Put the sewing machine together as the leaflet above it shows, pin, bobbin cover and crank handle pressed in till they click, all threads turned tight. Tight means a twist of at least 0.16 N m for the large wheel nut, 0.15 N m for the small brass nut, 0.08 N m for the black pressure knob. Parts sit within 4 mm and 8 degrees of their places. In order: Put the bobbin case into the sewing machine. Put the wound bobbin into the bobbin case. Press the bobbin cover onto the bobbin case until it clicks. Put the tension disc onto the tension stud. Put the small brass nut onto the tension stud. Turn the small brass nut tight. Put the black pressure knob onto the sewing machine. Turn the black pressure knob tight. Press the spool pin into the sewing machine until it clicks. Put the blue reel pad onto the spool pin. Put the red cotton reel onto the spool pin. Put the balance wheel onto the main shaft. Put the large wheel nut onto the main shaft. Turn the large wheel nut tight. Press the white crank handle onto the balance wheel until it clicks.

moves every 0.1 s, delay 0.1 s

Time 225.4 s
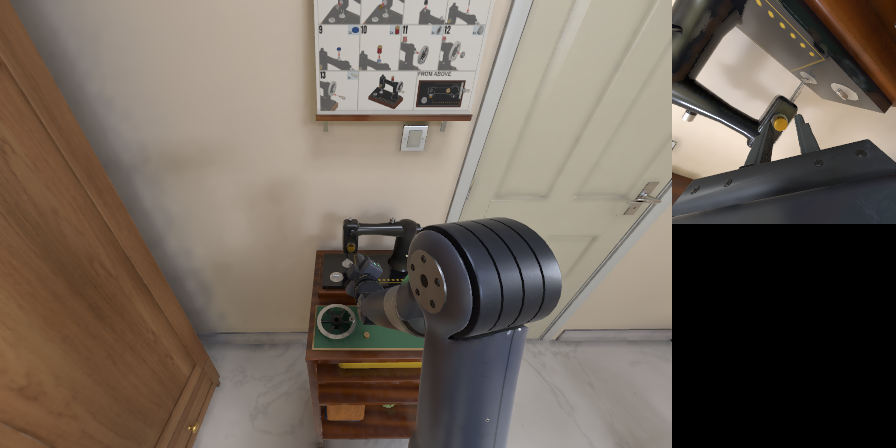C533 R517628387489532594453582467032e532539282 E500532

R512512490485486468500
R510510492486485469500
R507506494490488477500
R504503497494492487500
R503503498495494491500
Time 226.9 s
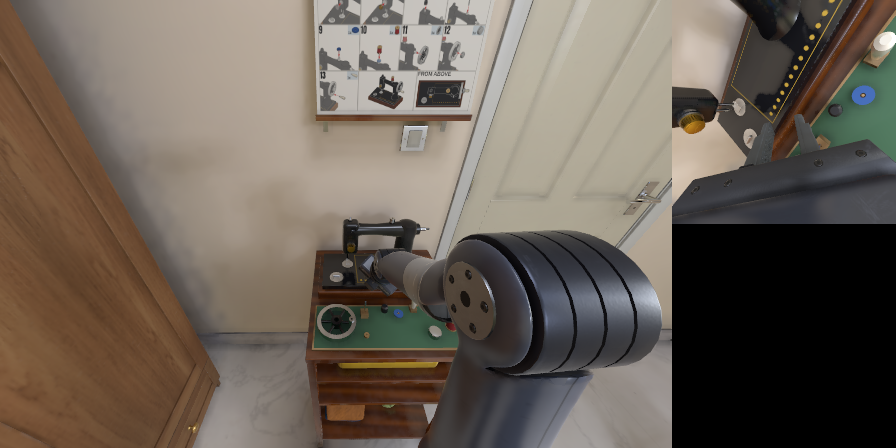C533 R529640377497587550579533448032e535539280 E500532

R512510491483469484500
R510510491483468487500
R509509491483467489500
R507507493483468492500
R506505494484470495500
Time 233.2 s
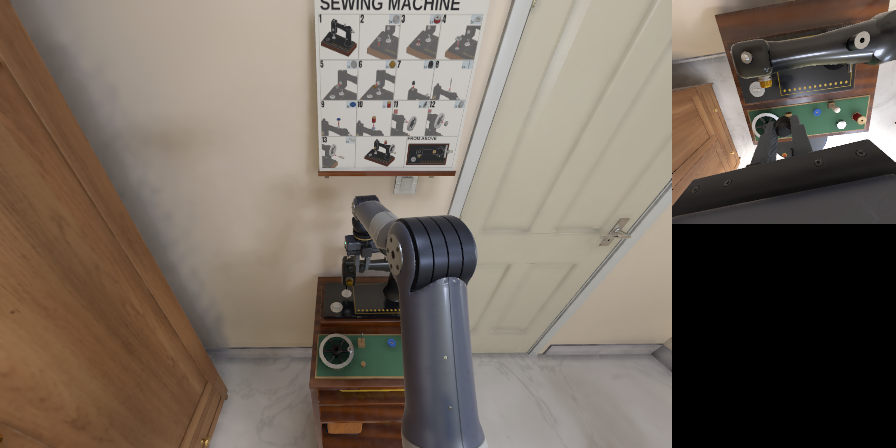C533 R518635394501600500599499513021e528557314 E500532

R487494537
R490497532500499500500
R493499526
R495500520
R498499510
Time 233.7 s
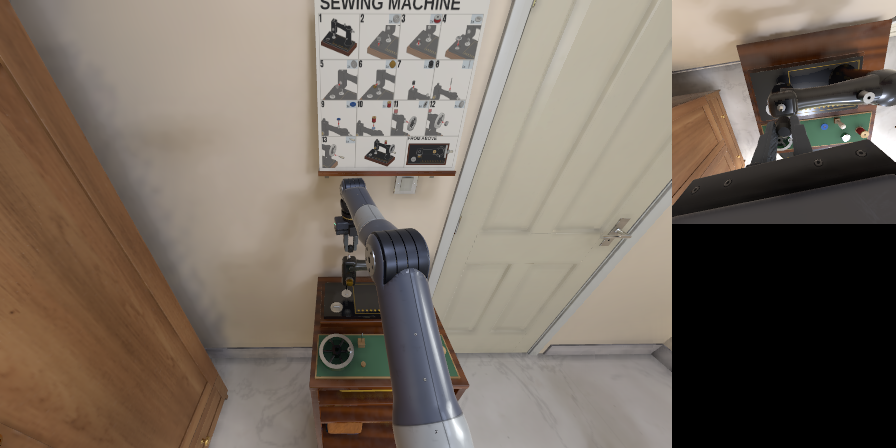C533 R512633412500600499599500515021e525574329 E500532

R500499503
R501499499
hold
hold
hold
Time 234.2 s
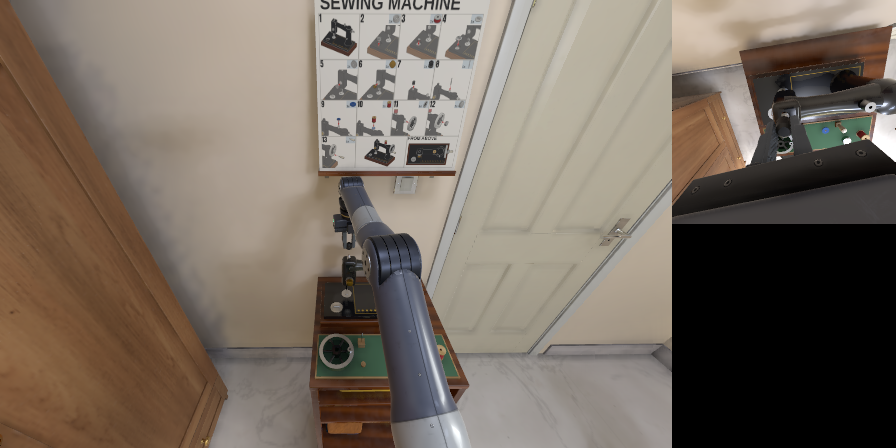C533 R512633414500600500599500515021e524575330 E500532

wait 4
R501501498
R501503497
R501504497
R501503498501499500500
R501503497
R501504497
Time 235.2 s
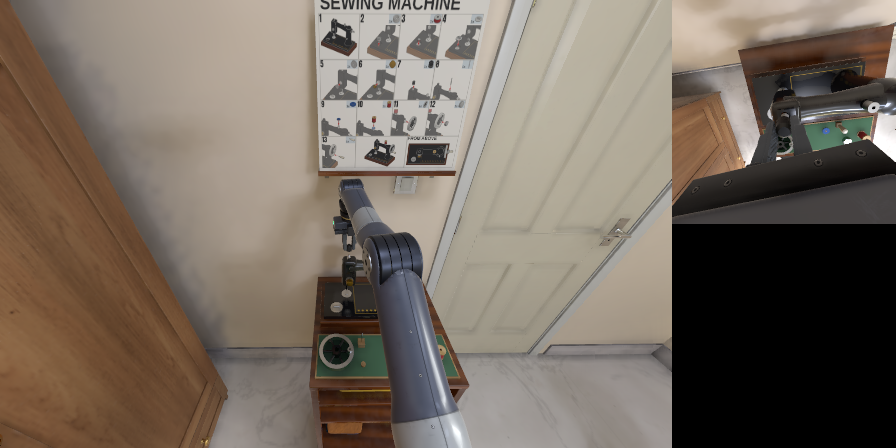C533 R512635413500600500599500516021e524573329 E500532

R501505497
R501504498
R501504498
R501504498
R501504498
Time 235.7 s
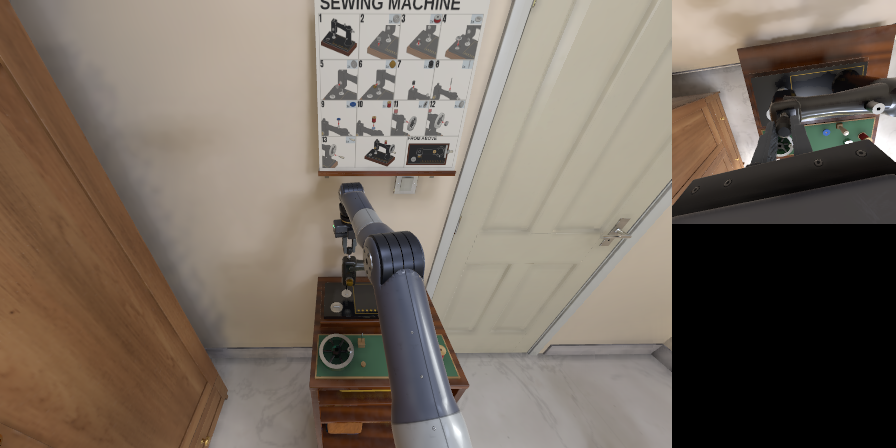C533 R512638412500600500599500516021e525572328 E500532

R501504499
R501504499
R501505499
R501504499
R500504499
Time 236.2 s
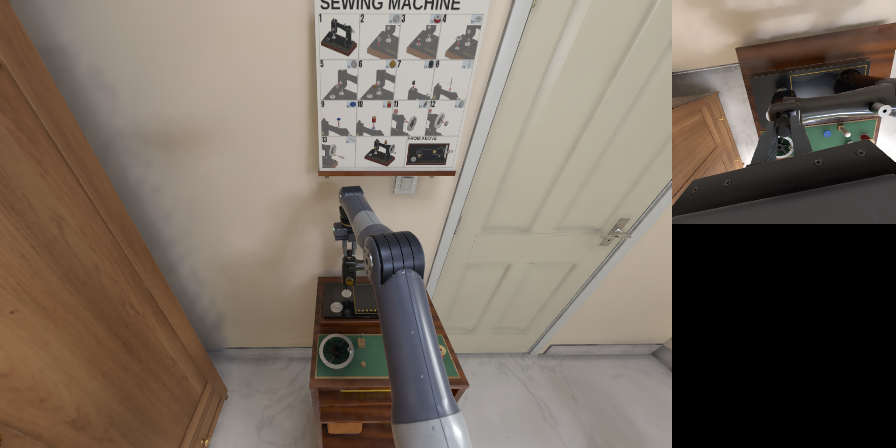C533 R512641412500600500599500516021e525573328 E500532

hold
hold
R501500499500523501506
R501500499500546501500
R501500499501555500500
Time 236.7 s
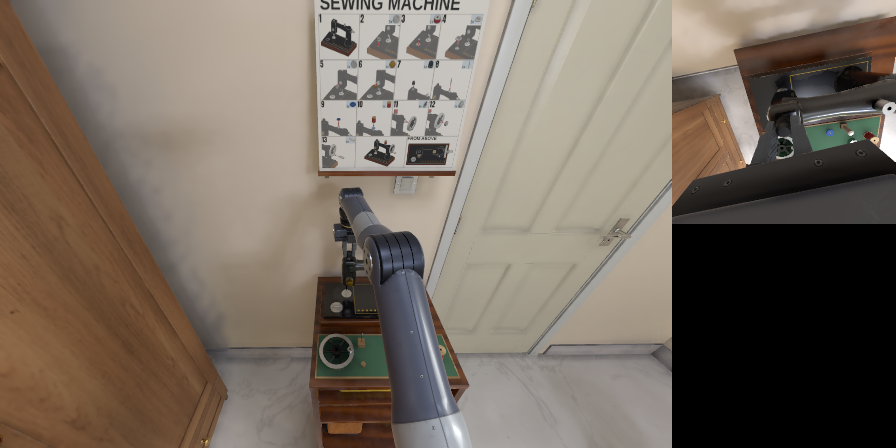C533 R512641412500600500600500493021e525573329 E500532

R501500499501555500500
R500500499500555501500
R500500499500555501500
R500500499500555501500
R500500499500555500500
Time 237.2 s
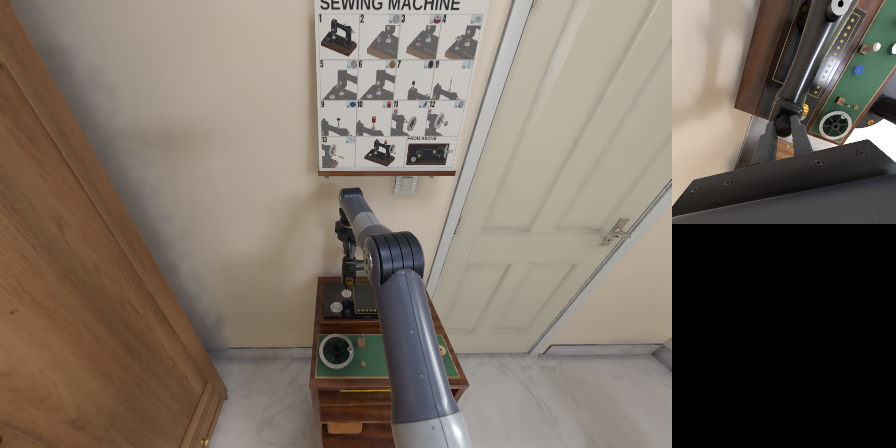C533 R512641412501600500545500411021e524573329 E500532

R500500500501555500500
R500500500501555500500
R500500500501554501500
R500500500501554501500
R500500500500554500500
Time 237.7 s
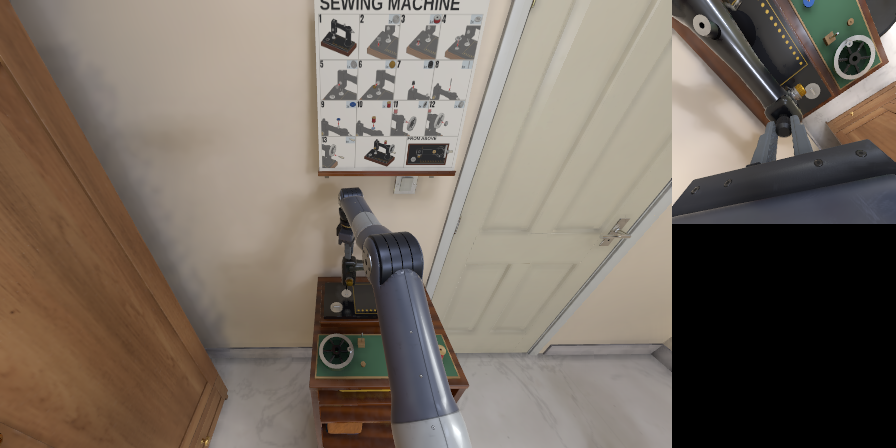C533 R512641412500600500446500416021e524573329 E500532

R500500500500551500500
R500500500501532500500
R501500500501511500500
hold
hold
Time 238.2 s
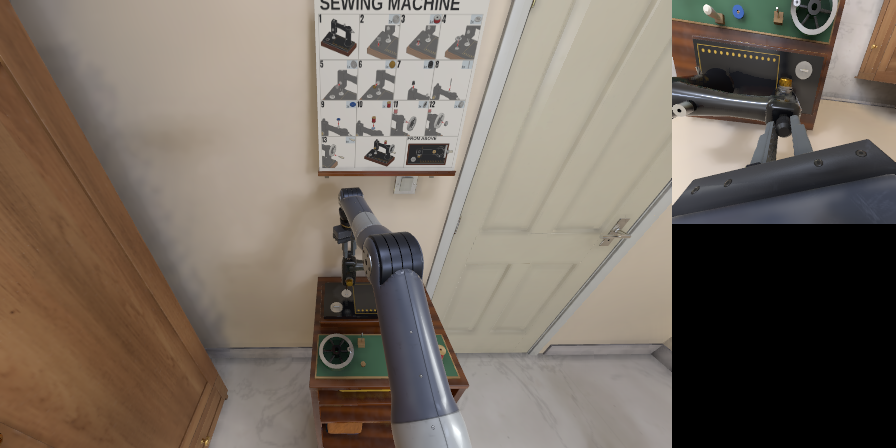C533 R512641412501600499408500460021e524573329 E500532

R501499499500500500500
hold
hold
hold
R501499499500500500510
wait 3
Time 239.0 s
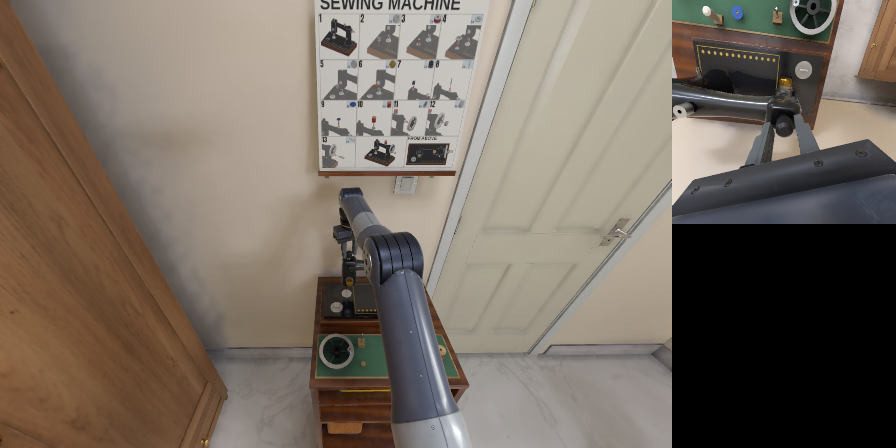C533 R512641412501600499408500461031e524573329 E500532

R500499499500498500500
R500499499501479500500
R500499500501456501500
R501498500500444501500
R501500499500442500500
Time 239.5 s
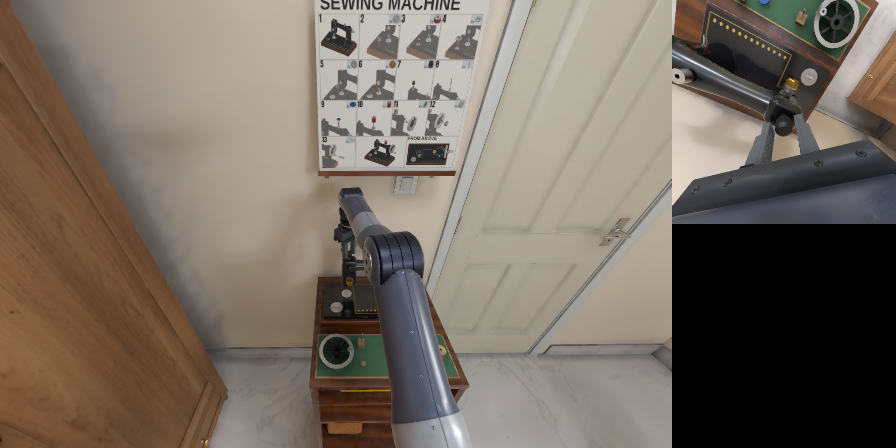C533 R512641412500600500441500419031e525573329 E500532

R501499499500441500500
R501499499500442500500
R501500499500441500500
R500499499500440500500
R500498499500441500500
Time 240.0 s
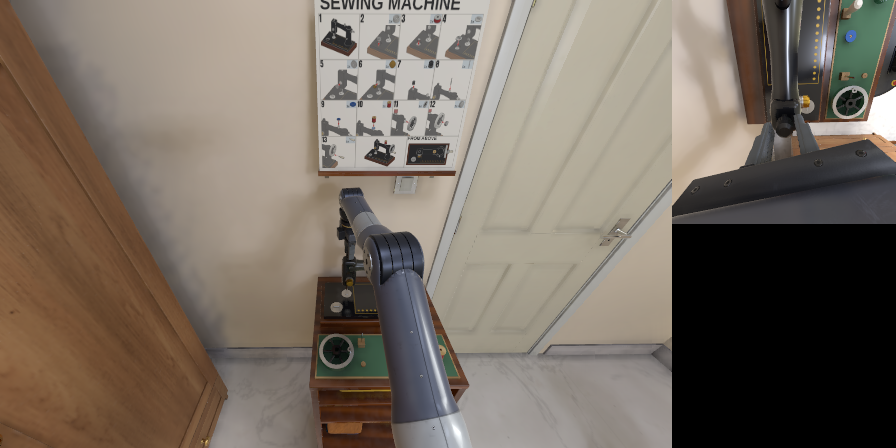C533 R512641412500600500547500412031e524573329 E500532

R501499499500442500500
R501499499500441500500
R501499499500441500500
R501499499500441500500
R501500499500441500500
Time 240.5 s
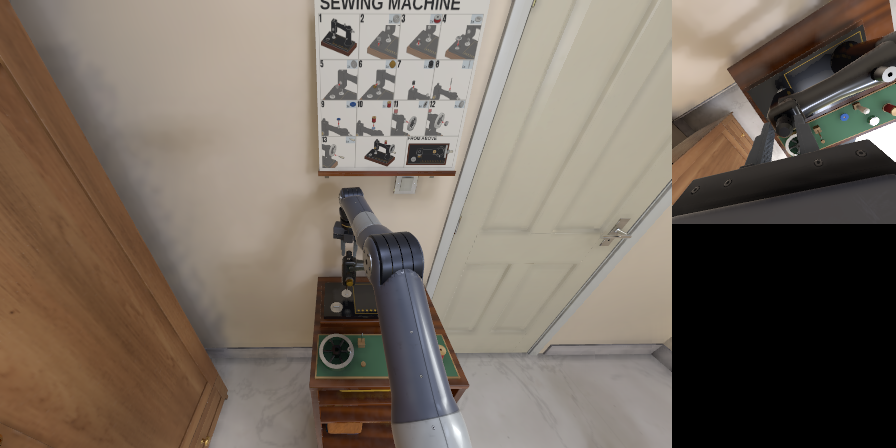C533 R512641412500600500600500502031e525573329 E500532

R501499499500441500500
R501499499500440500500
R501499499501441500500
R500500498501441500500
R500499498500442500500
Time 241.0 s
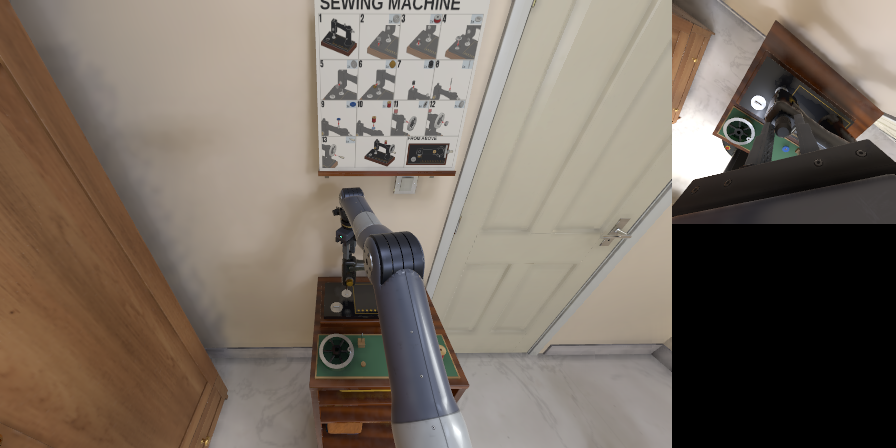C533 R512641412500600500543500590031e525573328 E500532

R501499499500441499500
R501499500500441499500
R500499499500441500500
R500500499500441500500
R501499499500441500500
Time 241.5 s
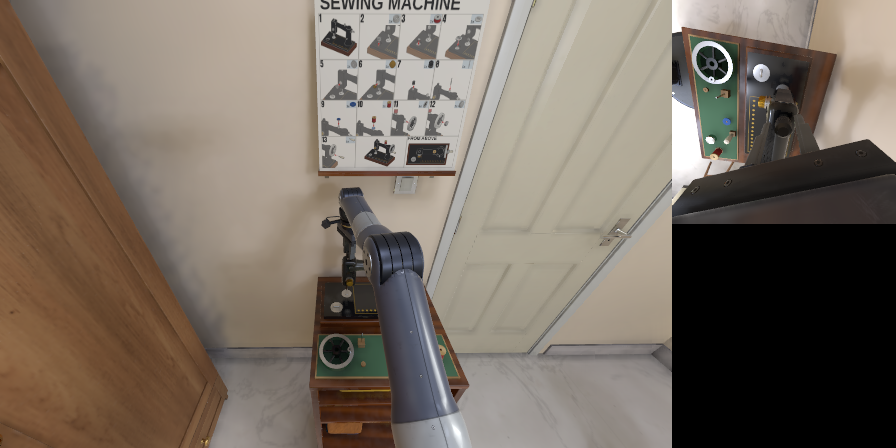C533 R512641412500600500439500579031e524573329 E500532

R501499499500441500500
R501499499500443500500
R501499499501461500500
R501499499501484500500
hold
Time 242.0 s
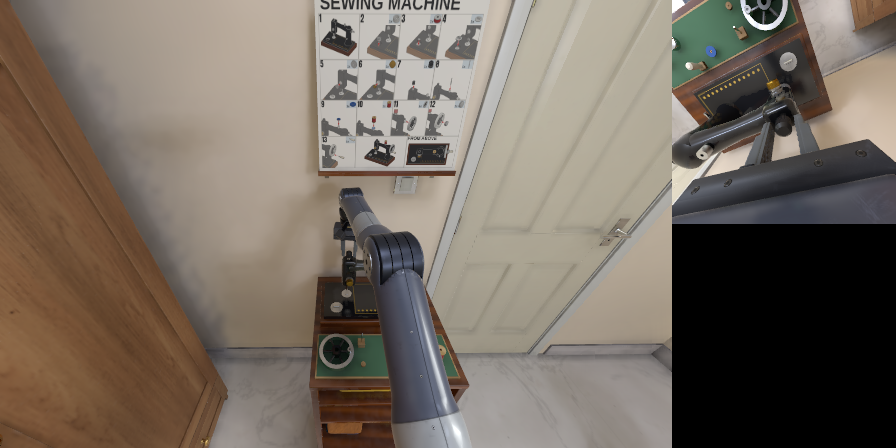C533 R512641412500600500401500511031e525573329 E500532

hold
R501499499500501500487
hold
hold
hold
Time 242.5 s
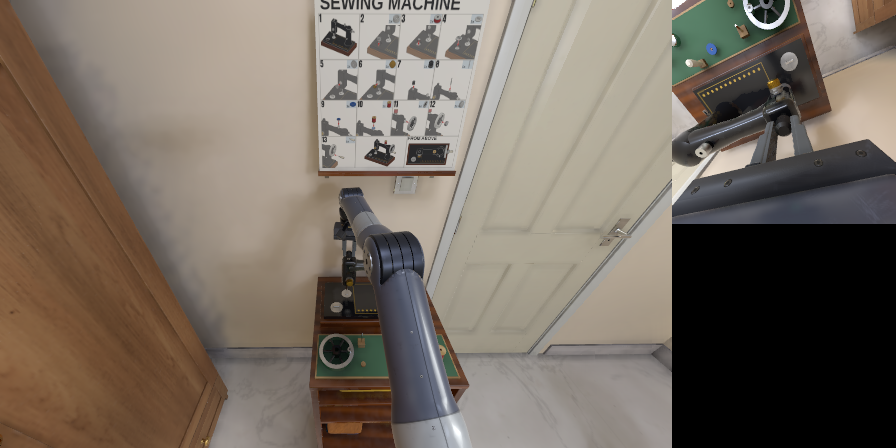C533 R512641412500600500401500511021e525573329 E500532

R501499499500501500500
R501500499500520500496
R501501499500543501500
R500501499500556501500
R500501499500559500500
R500501499500559500500
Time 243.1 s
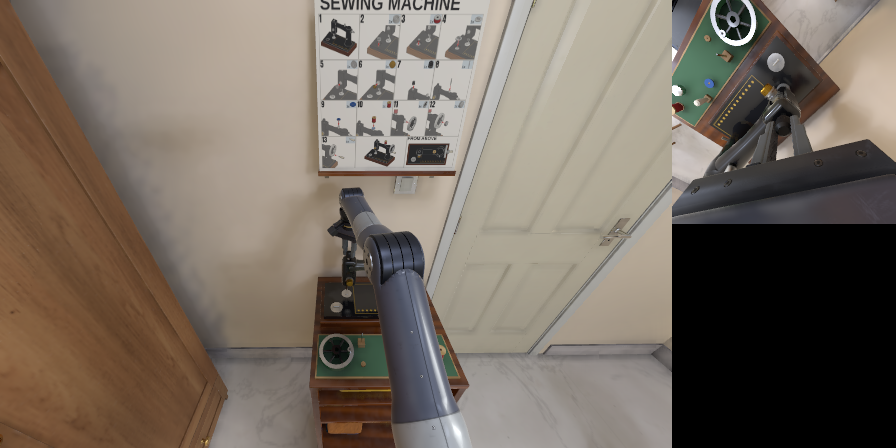C533 R512641412500600500427500568021e524573329 E500532

R500501499500560501500
R500501499500559501500
R500501499500558501500
R500501500500558500500
R500501500500560500500
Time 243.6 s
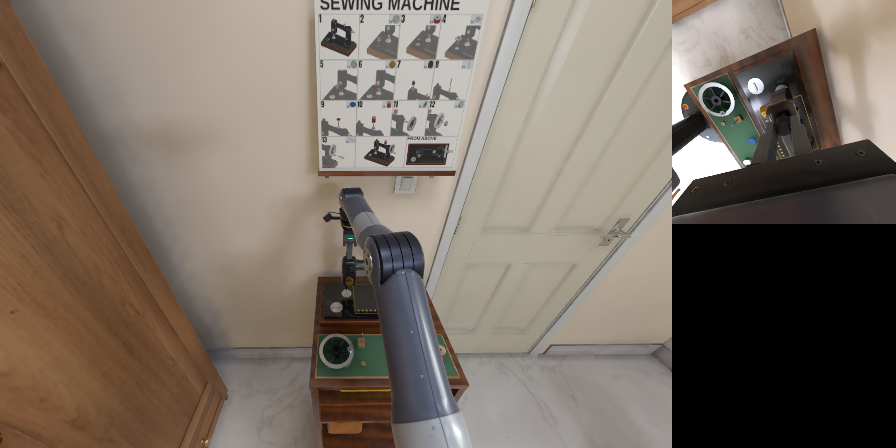C533 R512641412500600500528500596021e524573329 E500532

R500501500500560501500
R500501500501559501500
R500501500501559500500
R500501500500558500500
R500501500500559501500
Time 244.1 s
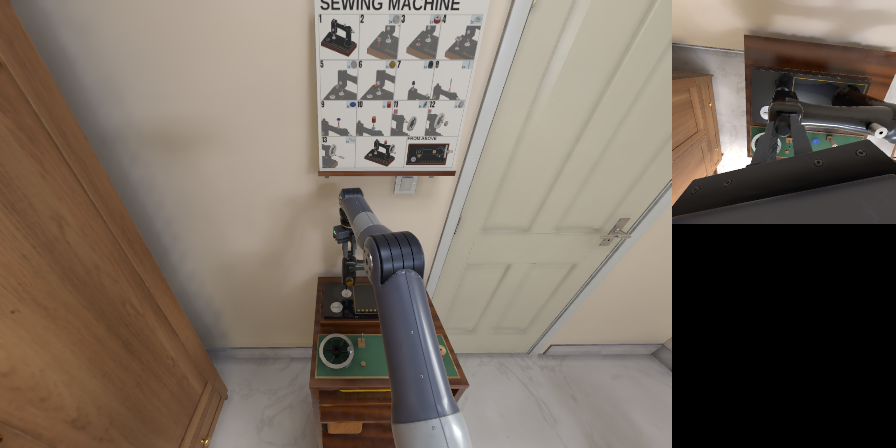C533 R512641412500600500599500517021e524573329 E500532

R501501501500559500500
R501501501500559500500
R501501500501559500500
R501501500501559500500
R501501500501559500500
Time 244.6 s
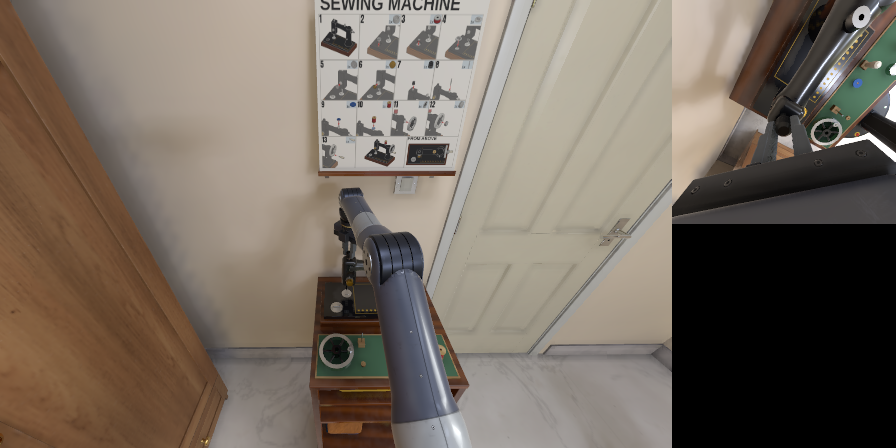C533 R512641412500600500559500419021e524573329 E500532

R501501500501559500500
R501501500501559501500
R501501500500559501500
R502501500500559500500
R502501499500559500500
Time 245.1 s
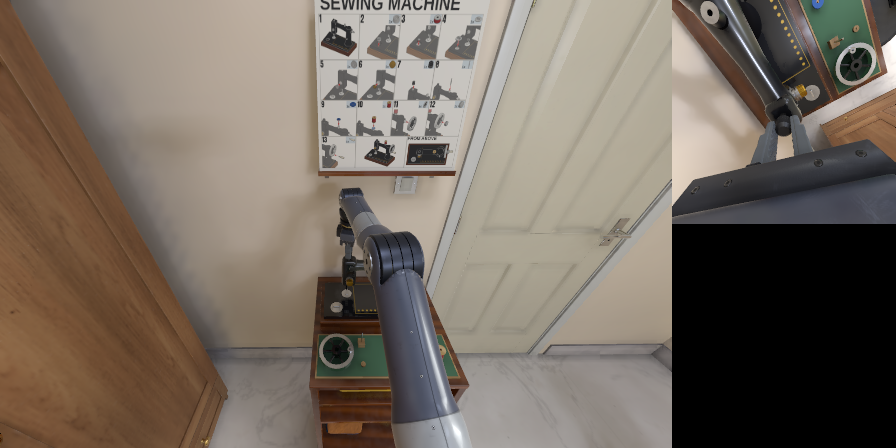C533 R512641412500600500455500411021e525573329 E500532

R501501499500558500500
R501501499500540500500
hold
R501501499500503500500
hold
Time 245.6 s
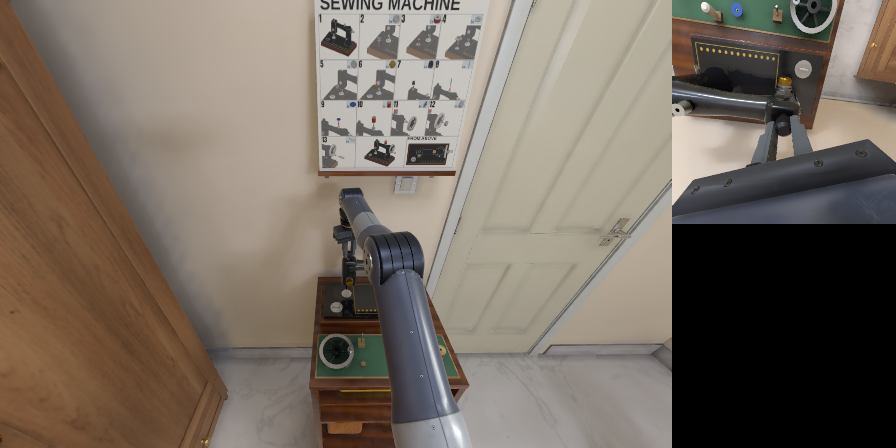C533 R512642412500600500408500460021e525573329 E500532

R501499499
hold
hold
hold
R501499499500500500510
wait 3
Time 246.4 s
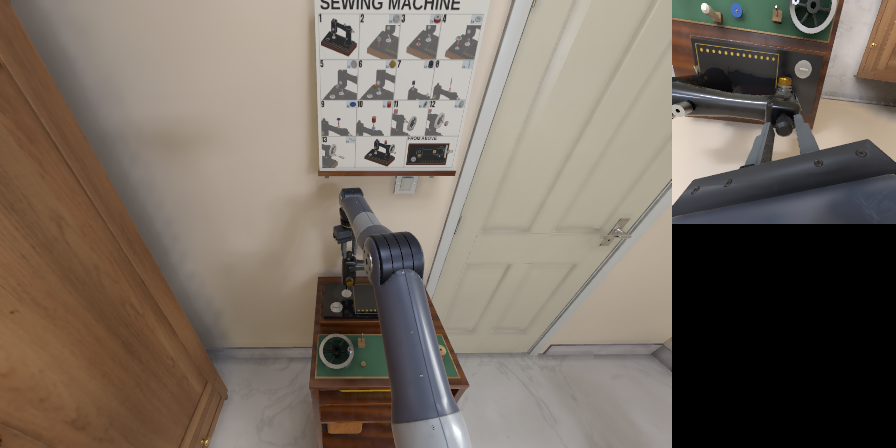C533 R512641412500600500408500460031e525573329 E500532

hold
R500499499500485500500
R501499499500462500500
R501499499500447500500
R501499499501443500500
R501499499501442500500
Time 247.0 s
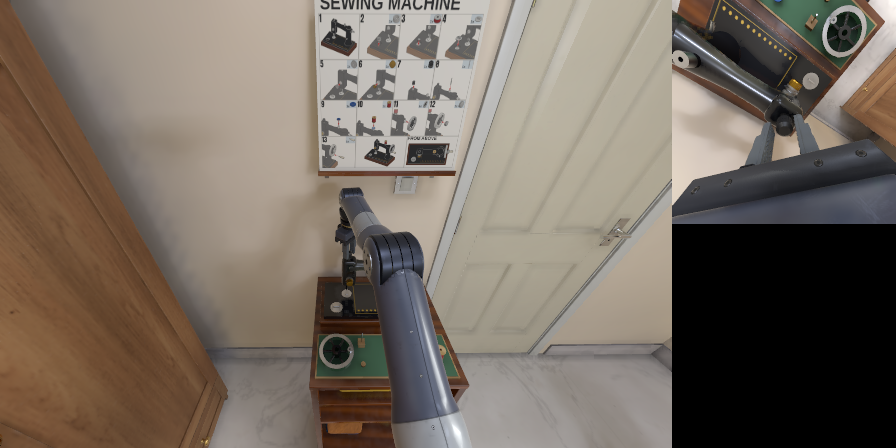C533 R512641412500600500455500411031e525573329 E500532

R501499499500443500500
R501500499500443500500
R500500499500442500500
R500499498500444500500
R501499499500443499500
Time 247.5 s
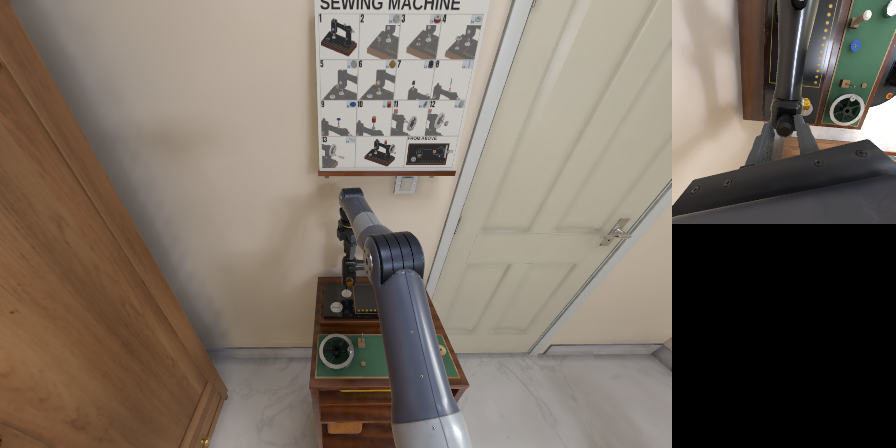C533 R512642412500600500557500418031e525573329 E500532

R501499499500443500500
R500499499500442500500
R501499499500443500500
R501499499500443500500
R501499499500444500500
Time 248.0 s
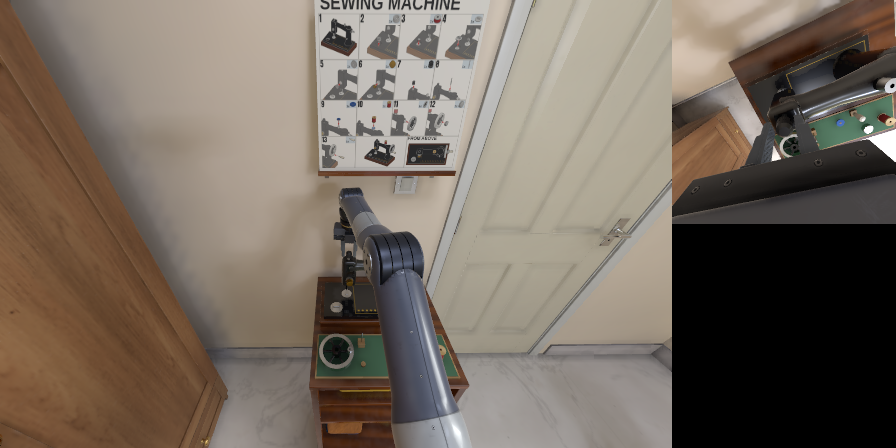C533 R512641412500600500599500510031e525573329 E500532

R501499499500443500500
R501499499501443500500
R501500499501442500500
R500499499500443499500
R500499499500443499500
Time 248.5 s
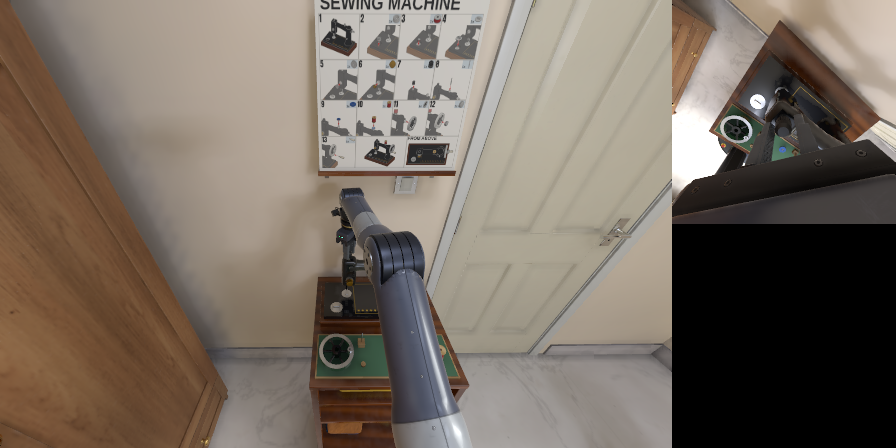C533 R512641412500600500538500592031e524573329 E500532

R501499499500443500500
R501499498500444500500
R501499499500444500500
R500499499500442500500
R501500499500442500500
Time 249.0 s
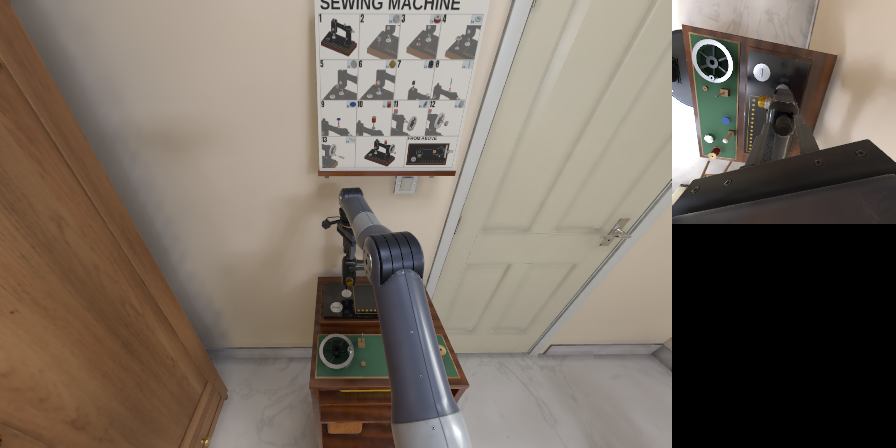C533 R512641412500600500437500578031e525573329 E500532

R501499499501443500500
R501499499501458500500
R501499499500482500500
hold
hold
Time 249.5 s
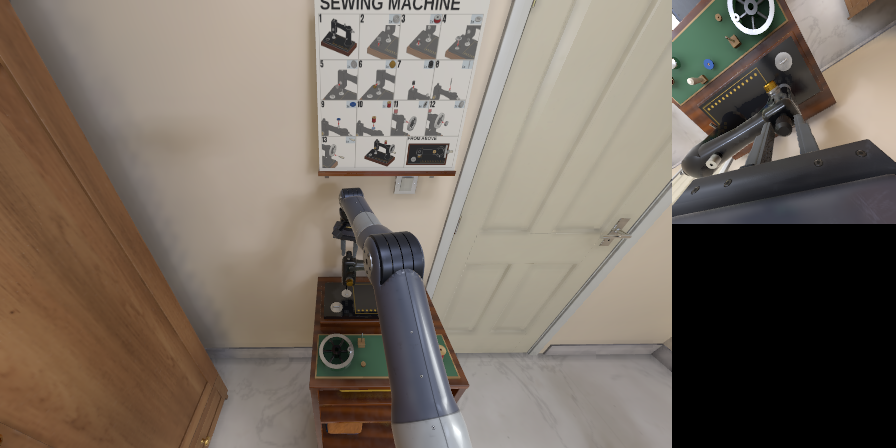C533 R512642412500600500404500529031e525573329 E500532

hold
hold
R500499499500500500487
hold
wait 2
R501499499500505500500
